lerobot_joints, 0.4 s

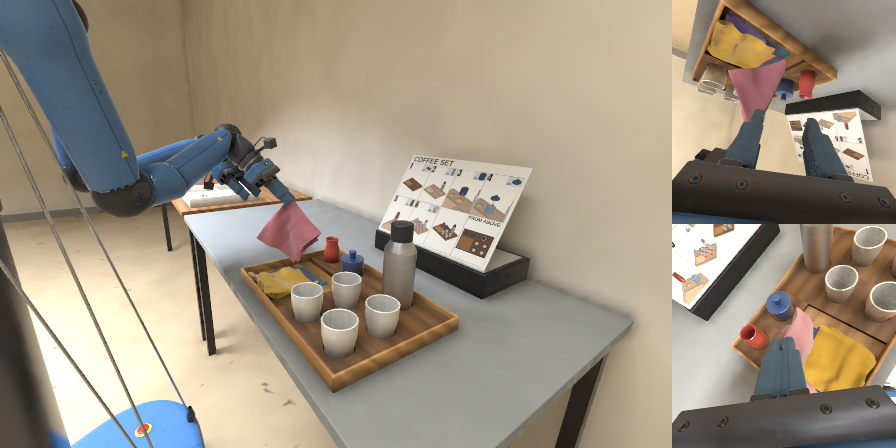R joints -38 9 103 -44 -96 -106, 524 -66 1037, 56 -44 -71, -70 -71 -11, 2. L joints 8 -7 116 47 -83 -61, 477 111 1026, 43 -67 -60, 84 54 0, 45. Torso joints 798. Base. Camera 172 -850 1233, 52 80 -30, 84 -54 2
{"right_j1.pos": -37.8, "right_j2.pos": 9.4, "right_j3.pos": 102.7, "right_j4.pos": -43.7, "right_j5.pos": -96.1, "right_j6.pos": -106.1, "right_grip.pos": 2, "left_j1.pos": 8.4, "left_j2.pos": -7.5, "left_j3.pos": 115.7, "left_j4.pos": 47.0, "left_j5.pos": -82.8, "left_j6.pos": -60.5, "left_grip.pos": 47, "t1.pos": 797.6, "forward.pos": 0.0, "left.pos": 0.0, "turn_left.pos": 0.0}

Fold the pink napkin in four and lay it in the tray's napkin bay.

{"right_j1.pos": -38.6, "right_j2.pos": 15.6, "right_j3.pos": 98.0, "right_j4.pos": -44.9, "right_j5.pos": -101.3, "right_j6.pos": -110.4, "right_grip.pos": 1, "left_j1.pos": -2.7, "left_j2.pos": -10.8, "left_j3.pos": 119.9, "left_j4.pos": 36.3, "left_j5.pos": -73.7, "left_j6.pos": -46.6, "left_grip.pos": 47, "t1.pos": 797.6, "forward.pos": 0.0, "left.pos": 0.0, "turn_left.pos": 0.0}
